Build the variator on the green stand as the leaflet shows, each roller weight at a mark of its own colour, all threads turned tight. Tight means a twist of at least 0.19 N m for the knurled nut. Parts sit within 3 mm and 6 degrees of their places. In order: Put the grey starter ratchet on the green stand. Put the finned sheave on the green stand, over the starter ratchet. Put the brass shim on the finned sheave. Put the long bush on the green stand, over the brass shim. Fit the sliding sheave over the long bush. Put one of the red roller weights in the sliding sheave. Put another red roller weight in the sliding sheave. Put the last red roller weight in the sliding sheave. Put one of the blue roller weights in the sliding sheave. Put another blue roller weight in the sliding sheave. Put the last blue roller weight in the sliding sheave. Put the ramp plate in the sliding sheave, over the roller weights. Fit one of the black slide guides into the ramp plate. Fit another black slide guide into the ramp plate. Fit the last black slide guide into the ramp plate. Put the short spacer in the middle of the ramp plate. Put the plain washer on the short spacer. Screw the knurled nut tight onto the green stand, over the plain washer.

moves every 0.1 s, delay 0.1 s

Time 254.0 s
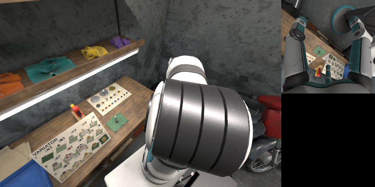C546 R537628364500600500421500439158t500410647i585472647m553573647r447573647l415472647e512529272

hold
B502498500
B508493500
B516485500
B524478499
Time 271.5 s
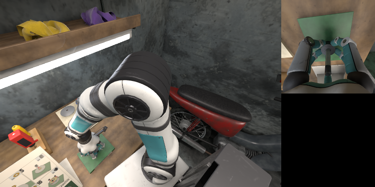C546 R431668309500600500481500402035t500475646i524492646m517519646r484521646l475493646e497531290

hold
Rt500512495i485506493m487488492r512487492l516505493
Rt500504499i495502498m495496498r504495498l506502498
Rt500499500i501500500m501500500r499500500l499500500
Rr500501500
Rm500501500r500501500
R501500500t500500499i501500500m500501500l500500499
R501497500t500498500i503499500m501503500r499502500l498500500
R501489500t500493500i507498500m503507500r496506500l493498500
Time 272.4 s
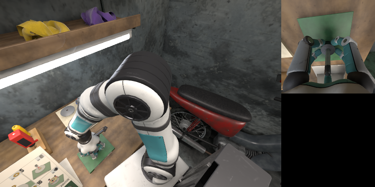C546 R431668309500600500481500402040t500472646i526491646m519521646r482522647l473492646e498531290

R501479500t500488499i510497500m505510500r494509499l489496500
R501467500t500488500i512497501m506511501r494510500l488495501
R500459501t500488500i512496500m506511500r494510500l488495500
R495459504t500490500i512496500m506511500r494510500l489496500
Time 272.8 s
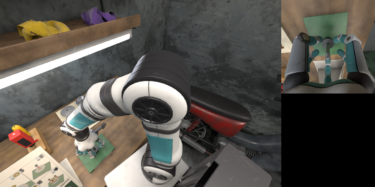C546 R431657309500600500481500402062t500460646i537488647m524531647r477531646l462488646e505529288

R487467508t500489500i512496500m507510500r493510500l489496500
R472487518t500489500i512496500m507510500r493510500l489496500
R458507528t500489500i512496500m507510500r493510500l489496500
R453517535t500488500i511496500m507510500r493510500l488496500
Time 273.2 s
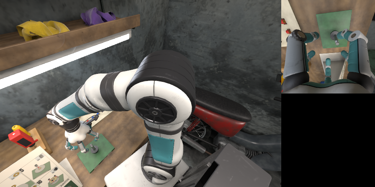C546 R421647315500600500481500402089t500447646i550483647m531543647r469542647l450483647e506529288

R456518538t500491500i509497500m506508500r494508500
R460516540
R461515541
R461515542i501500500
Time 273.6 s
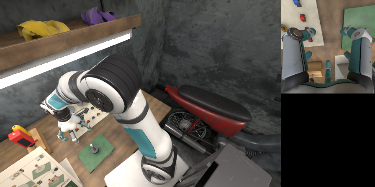C546 R402655332501600499481500402110t500437646i560480647m537551647r463551647l440480647e483536298

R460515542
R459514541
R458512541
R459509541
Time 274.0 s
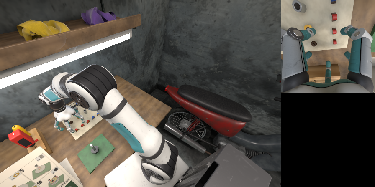C546 R384662350501600499481500402111t500437646i561480647m538552647r463552647l440480647e466548309

R461505542
R467500539
R472496535
R476495533
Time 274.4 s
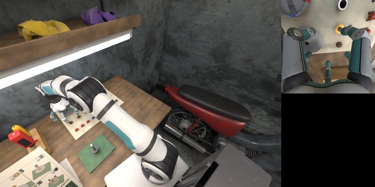C546 R367664367501600499481500402111t500437646i561480647m538552647r463552647l440480647e453566319

R479499530
R484503524
R493502513
hold
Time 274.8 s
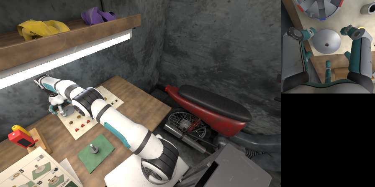C546 R359664379501600500481500402111t500436646i561480647m538552647r463552647l440480647e446585327

R502498499
hold
hold
R501499500
hold
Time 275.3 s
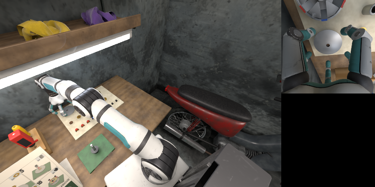C546 R359664380500600500481500402111t500436646i561480647m538552647r463552647l440480647e445586327

hold
hold
hold
hold
R502498499
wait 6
R501509500
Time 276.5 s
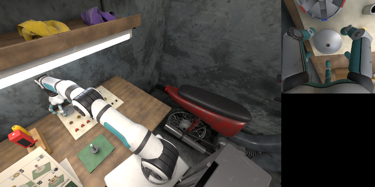C546 R359664379500600500481500402111t500436646i561480647m538552647r463552647l440480647e445586327

R500519500
R501521500
R501515500
R502507500
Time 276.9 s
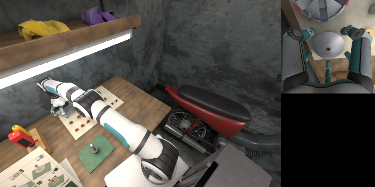C546 R358671380500600500481500402111t500436646i561480647m538552647r463552647l440480647e445589328

R502502499
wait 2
Rt500502500i498501500m499499500r501499500l502501500
Rt500506500i495502500m497496500r503496500l505502500
Rt500509500i492503500m495493500r505493500l508503500
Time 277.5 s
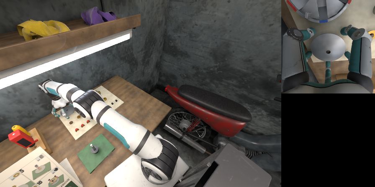C546 R358673379500600500481500402111t500437646i561480647m538552647r463552647l440480647e444590328

Rt500511500i490503500m493491500r506491500l510503500
Rt500506500i494502500m496494500r504495500l506502500
Rt500505499i492503499m495493499r505493499l508503499
Rt500514497i480506496m488483496r512483496l519506496
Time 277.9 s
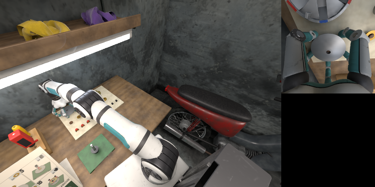C546 R358673380500600500481500402095t500445647i553483647m533546647r467545647l447483647e444590328

Rt500522495i469510492m481474492r519474492l531510492
Rt500522495
Rm482475492l528509492
hold
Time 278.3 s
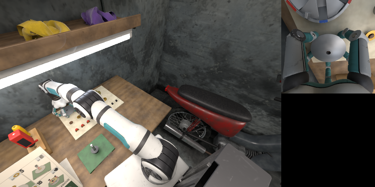C546 R358673379500600500481500402091t500447646i551484646m532544646r469543646l450484646e444590328

hold
R502490500
R503482499
R508480492
R515482483
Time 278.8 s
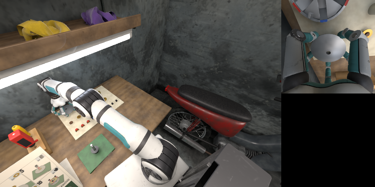C546 R360668378500600500481500402091t500447646i551484646m532544646r469543646l450484646e446584327

R523488474
R528495469
R532497466
R537494462
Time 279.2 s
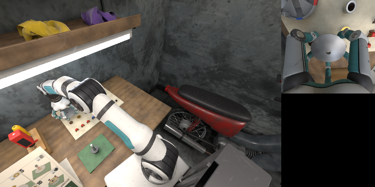C546 R369665367500600500481500402091t500447646i550484646m532544646r469543646l450484646e452569321

R541491459
R543487460
R543484460m483474492
R542482460
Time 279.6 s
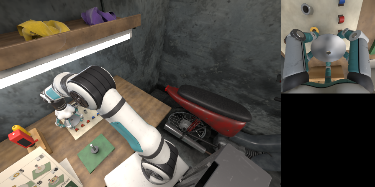C546 R386661350499600501481501402091t500447646i550484646m532544646r469543646l450484646e465550311

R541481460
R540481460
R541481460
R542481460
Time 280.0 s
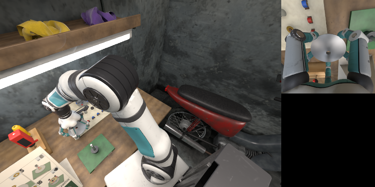C546 R404654332499600501481501402091t500447646i550483646m532544646r469543646l450484646e481537300

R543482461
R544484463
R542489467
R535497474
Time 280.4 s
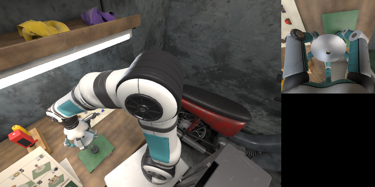C546 R423647315499600501481501402091t500447646i550483646m532544646r469543646l450484646e502530290

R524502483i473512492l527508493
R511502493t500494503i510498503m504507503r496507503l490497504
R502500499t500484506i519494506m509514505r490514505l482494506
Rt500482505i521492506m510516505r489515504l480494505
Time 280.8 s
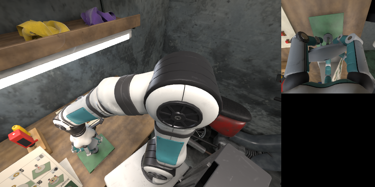C546 R431648309500600500481500402061t500460644i536490644m523531644r478531644l464488644e513528286

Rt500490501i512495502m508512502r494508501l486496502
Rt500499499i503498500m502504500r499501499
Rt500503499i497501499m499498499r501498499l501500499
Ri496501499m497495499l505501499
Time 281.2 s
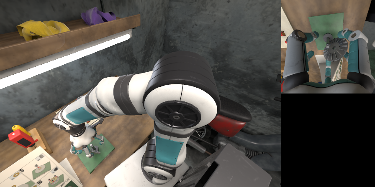C546 R431648309500600500481500402089t500448647i551483647m532544647r470542647l447483648e513529286

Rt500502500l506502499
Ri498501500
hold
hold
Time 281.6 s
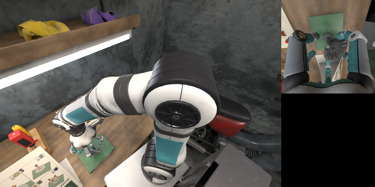C546 R431648309500600500481500402083t500451647i547485647m529540647r471540646l452485647e513528286

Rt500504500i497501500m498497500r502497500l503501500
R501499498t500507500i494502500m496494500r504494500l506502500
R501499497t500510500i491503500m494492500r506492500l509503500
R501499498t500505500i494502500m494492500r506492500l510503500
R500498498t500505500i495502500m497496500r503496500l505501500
